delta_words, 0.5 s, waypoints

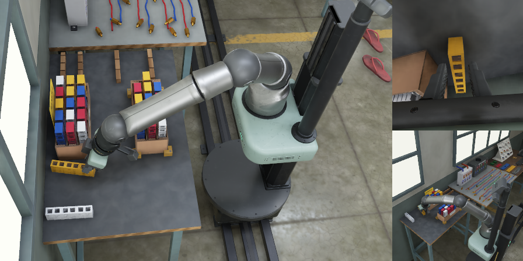R -210 1216 715, -42 91 4, -8 0 -100, 31. Base. Camera 2093, 8 81 57, 100 -9 0

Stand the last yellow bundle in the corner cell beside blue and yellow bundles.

R down 30 away 1 B500500500
